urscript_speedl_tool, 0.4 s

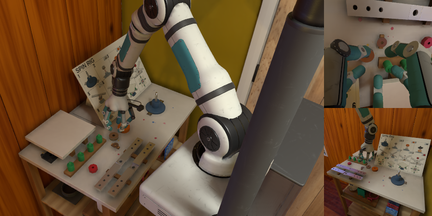R -134 854 882, -9 98 -20, -97 -13 -19, 50, tips 0 -34 145, 31 -10 145, 19 26 145, -19 26 145, -31 -10 145. Base. Camera 952, 4 65 76, 100 -7 0

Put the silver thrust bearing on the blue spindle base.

speedl(in_tool([-0.062, 0.025, 0.048, 0.30, -0.34, -0.41]), a=5)
rq_move(168)
set_thumb([0.000, -0.015, 0.008])
set_index([0.023, -0.008, 0.010])
set_middle([0.013, 0.020, 0.010])
set_ring([-0.015, 0.022, 0.010])
set_little([-0.023, -0.008, 0.010])
set_base([0.000, 0.000, 0.000])
